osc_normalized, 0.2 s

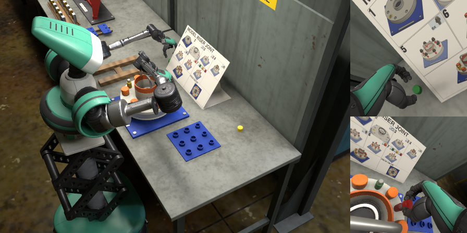R 442 -27 1013, 1 0 -100, 97 -25 1, 18, tips 15 30 124, 24 60 125, 6 65 125, -10 43 56, -22 42 51. L 698 381 882, 0 0 -100, -100 1 0, 42, tips 15 -18 125, 23 -75 125, 7 -75 125, -10 -40 67, -22 -39 60. Base. Camera -206 -1309 2220, 35 63 -70, 87 -49 -1

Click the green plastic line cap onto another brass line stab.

[0.002, 0.000, -0.024, 0.000, 0.000, 0.000, 0.95, 0.000, 0.000, 0.000, 0.000, 0.000, 0.000, 0.000, 0.000, 0.000, 0.000, 0.000, 0.000, 0.000, 0.000, 0.000, 0.002, -0.010, -0.028, 0.000, 0.000, 0.000, 0.12, 0.000, 0.000, 0.000, 0.000, 0.000, 0.000, 0.000, 0.000, 0.000, 0.000, 0.000, 0.000, 0.000, 0.000, 0.000, 0.000, 0.000, 0.000]
